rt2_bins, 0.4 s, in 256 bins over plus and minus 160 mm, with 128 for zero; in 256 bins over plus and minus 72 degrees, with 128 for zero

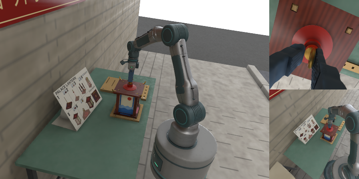R 217 -520 283, 0 0 -100, -33 -94 0, 18. Base. Camera 580 738 985, -26 -82 -51, -96 24 11

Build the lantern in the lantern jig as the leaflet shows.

0 127 129 128 128 128 70 112 128 128 128
